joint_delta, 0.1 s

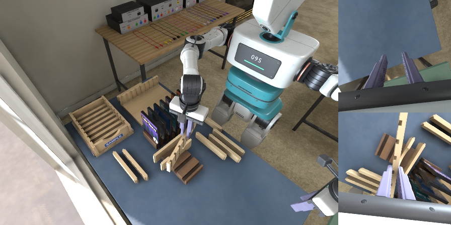R joints 102 -5 -88 38 -83 100 25, 575 -2 1043, 0 0 -100, 33 -95 0, 13. L joints 104 65 -94 78 -79 99 -89, 478 437 1008, -3 -13 -99, -98 22 0, 38. Torso joints 355. Base. Camera 917 279 1693, -43 -48 -77, -74 68 -1

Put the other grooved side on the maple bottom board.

R513541511560507515431487 L500500500501500500500500 B500500500
